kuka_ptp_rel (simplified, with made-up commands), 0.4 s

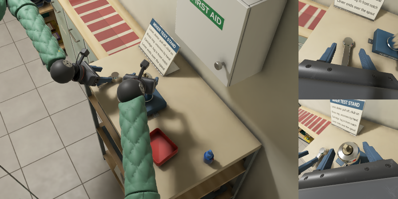R joints 81 20 -84 106 -122 45 31, 755 253 141, 37 73 -57, 89 -45 0, 79. L joints 83 75 -98 144 25 -90 -81, 604 377 64, 71 34 -62, 43 -90 0, 64. Torso joints 608. Base. Camera 605 -571 1090, 12 60 -79, 98 -21 -1

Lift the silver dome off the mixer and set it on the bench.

R: PTP_REL {A1 -0.06, A2 -0.09, A3 -0.04, A4 -0.16, A5 0.03, A6 0.05, A7 -0.08}
R: GRIP(15.4)
